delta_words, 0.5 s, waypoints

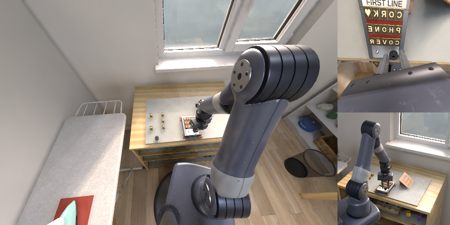R 174 659 336, 0 100 0, 91 0 42, 30. Base. Head 15 55. Camera 724, 0 82 57, 100 0 0

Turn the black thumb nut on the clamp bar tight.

R left 1 ccw 63 B500500500
